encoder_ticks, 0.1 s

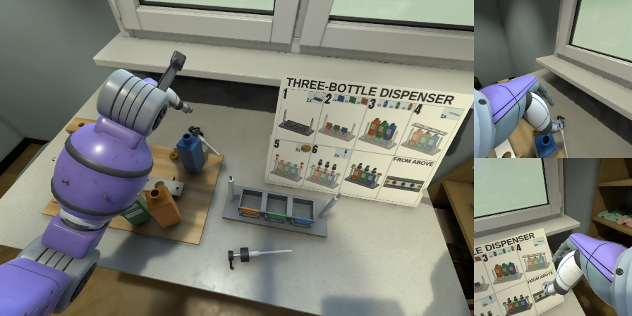R joints 27 21 52 122 44 -94 30, 408 -449 243, 45 45 -78, 71 -70 0, 31, tips 15 15 124, 15 78 125, 6 43 74, -10 40 66. L joints 44 20 -22 125 -4 -96 90, 540 158 232, 50 -37 -78, -59 -81 1, 23, tips 15 -20 124, 16 -73 126, 6 -44 74, -10 -40 66. Torso joints 456. Base. Head 3 54. Camera 148 4 572, 58 3 -81, 5 -100 0
2350,2287,2642,3439,2553,975,2391,31,15,15,124,15,78,125,6,43,74,-10,40,66,2552,2272,1801,3472,1998,953,3076,23,15,-20,124,16,-73,126,6,-44,74,-10,-40,66,456,0,0,2048,2081,2666

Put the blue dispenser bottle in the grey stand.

2350,2287,2642,3439,2553,975,2390,30,15,15,124,15,78,125,6,43,74,-10,40,66,2552,2203,1741,3441,1823,860,3169,24,15,-19,124,16,-74,126,6,-44,74,-10,-40,65,456,0,0,2048,2080,2665
